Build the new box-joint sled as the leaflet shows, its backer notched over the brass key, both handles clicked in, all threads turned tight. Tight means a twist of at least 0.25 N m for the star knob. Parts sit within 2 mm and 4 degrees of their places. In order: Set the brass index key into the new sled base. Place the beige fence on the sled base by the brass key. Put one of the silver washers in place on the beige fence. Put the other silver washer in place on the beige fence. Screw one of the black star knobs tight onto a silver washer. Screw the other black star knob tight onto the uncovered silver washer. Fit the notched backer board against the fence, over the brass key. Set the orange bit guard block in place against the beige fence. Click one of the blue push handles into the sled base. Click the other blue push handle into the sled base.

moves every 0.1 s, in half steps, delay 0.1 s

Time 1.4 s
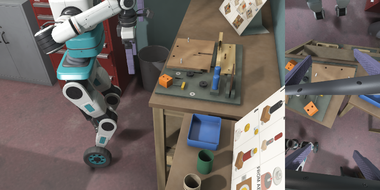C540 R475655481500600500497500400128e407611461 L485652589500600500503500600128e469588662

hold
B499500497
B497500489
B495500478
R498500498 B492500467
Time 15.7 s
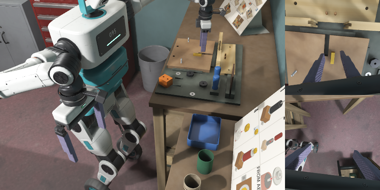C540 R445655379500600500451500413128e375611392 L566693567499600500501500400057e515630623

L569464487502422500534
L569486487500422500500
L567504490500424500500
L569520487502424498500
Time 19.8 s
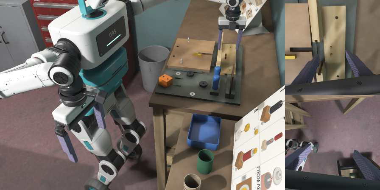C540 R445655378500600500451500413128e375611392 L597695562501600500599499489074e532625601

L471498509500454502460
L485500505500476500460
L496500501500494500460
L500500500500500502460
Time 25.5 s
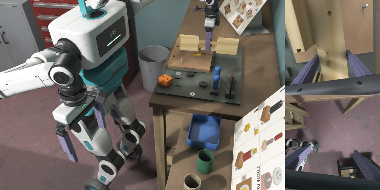C540 R445655379500600500451500413128e375611392 L572694570501600500525500597079e518629621

L465496511498444502500
L465496511498444502500
L465498511500446500500
L465498511500446500500
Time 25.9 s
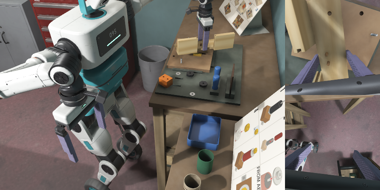C540 R445655379500600500451500413128e375611392 L564694573500600500483500598079e513631626

L465498511498444500500
L465498511498444500500
L466498512498446500500
L468498512498446500500
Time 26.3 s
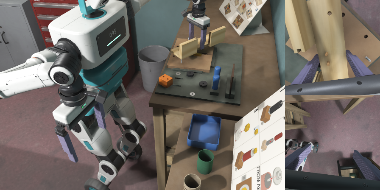C540 R445655379500600500451500413128e375611392 L557694575501600500443500582079e507632630

L465498511500444500500
L465496511500444500500
L465496511498446500500e472514513
L467500510498448500500e472516511
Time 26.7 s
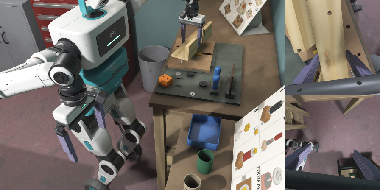C540 R445655379500600500451500413128e375611392 L549694578501600500414501552079e501634634

L477510506500464500500e479512508
L488516502500480500500
L496512501
L498504500
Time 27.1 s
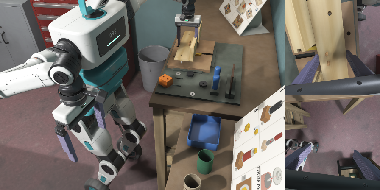C540 R445655379500600500451500413128e375611392 L545697579500600500404500529079e496636636

hold
hold
L500500500
L500502500
L500504500
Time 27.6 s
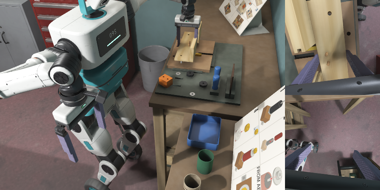C540 R445655379500600500451500413128e375611392 L545698579500600500405501530079e496637636

L500508500500498500500
L500512500
L502516500
L500520500
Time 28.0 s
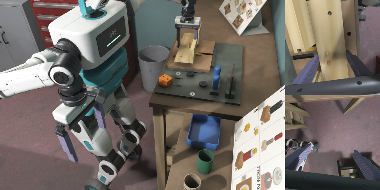C540 R445655379500600500451500413128e375611392 L545700579500600500404500529079e496636636

L500520500
L500518500
L500516500
L500512500
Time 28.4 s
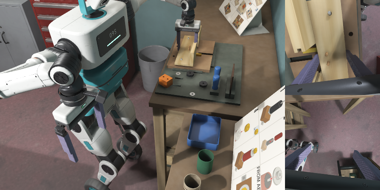C540 R445655379500600500451500413128e375611392 L545705579500600500404500529079e496636636

L500506500
hold
hold
L500502500500500500514
hold
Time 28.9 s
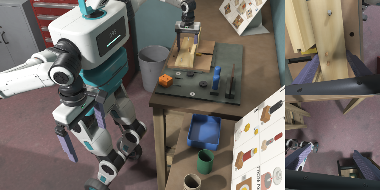C540 R445655379500600500451500413128e375611392 L545706579500600499404500529079e496636636

hold
hold
hold
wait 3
L500466500
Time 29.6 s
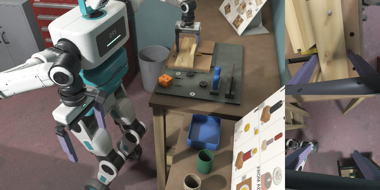C540 R445655378500600500451500413128e375611392 L545707579500600500404500529093e496636636

L498430498500500500497
L495410495500502500500
L491406485500502500485
L480420469502504500500
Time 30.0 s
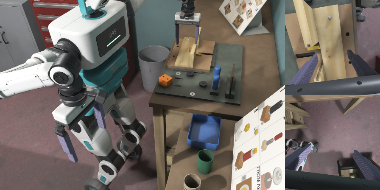C540 R445655379500600500451500413128e375611392 L544691578500600499404500530080e496636636

L467440453502506502480
L453464433500508502500
L442484417500510500481
L440496407500512500500
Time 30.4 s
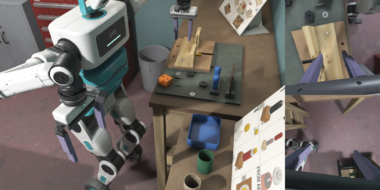C540 R445655379500600500451500413128e375611392 L536680566500600500406500534048e503633632

L446506404498512502500e562462450
L471536408498510502500
L495568418498508500500
L505586426498508502500
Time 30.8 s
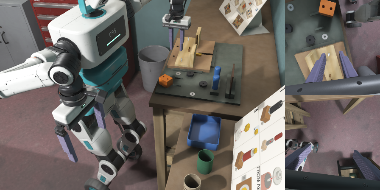C540 R445655378500600500451500413128e374610392 L527685546500600501409500542039e517626622

L508584433498506500500
L506568456
L504548479498502498500e513508483
L503526493e502498500
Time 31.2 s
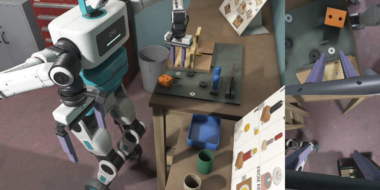C540 R445655378500600500451500413128e374611392 L528701535500600501411499545039e528627609

Le499500504
L500502500
hold
L500504500
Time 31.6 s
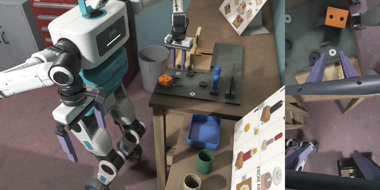C540 R445655379500600500451500413128e375611392 L528703534500600500411500546039e528627609

L500514500500494502500
L500526502500490502500
L500534502498488500500
L500534500498490500500
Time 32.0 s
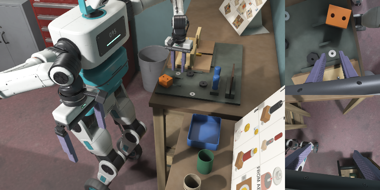C540 R445655378500600500451500413128e375611392 L528707534500600500409499541039e528629609

L500524500500494500500
L500514500
hold
L500502500
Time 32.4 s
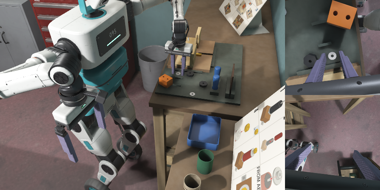C540 R445655378500600500451500413128e375611392 L528711534499600500407500537039e528631609

L500502500500500500460
hold
hold
hold
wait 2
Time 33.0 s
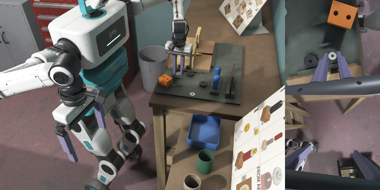C540 R445655378500600500451500413128e375611392 L529711534500600500407500537023e529631608

hold
hold
L501470508
L503438518
L510422531
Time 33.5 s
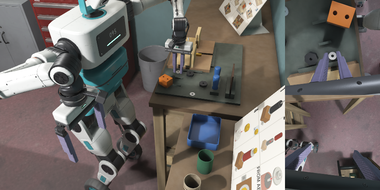C540 R445655378500600500451500413128e375611392 L529707535500600500407500537023e528630609

L515428546
L522456565
L526488576500500500500
L518510554
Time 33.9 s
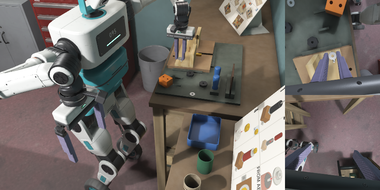C540 R445655378500600500451500413128e375611392 L533695547499600499407500538023e519628619

L506520523
hold
hold
hold
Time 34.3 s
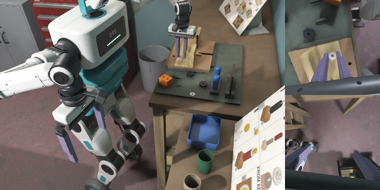C540 R445655378500600500451500413128e375611392 L534697552500600499407500538023e514631625

hold
L502502498
L502506500
L502508500
L500510500
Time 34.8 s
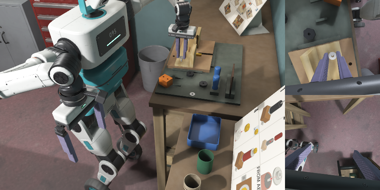C540 R445655378500600500451500413128e375611392 L534698552500600499407500538023e514631625

L500512500
L500516500
L500518500
L500518500
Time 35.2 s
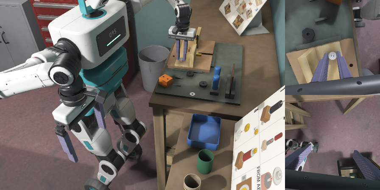C540 R445655379500600500451500413128e375611392 L535701552500600499407500538023e514631625

L500514500
L500508500
L500504500
hold
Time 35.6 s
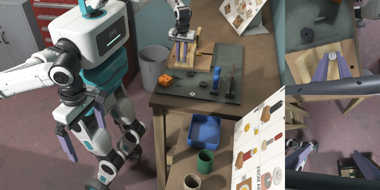C540 R445655379500600500451500413128e375611392 L534704552500600499407500538023e514632625

hold
L500502500500500500514
hold
hold
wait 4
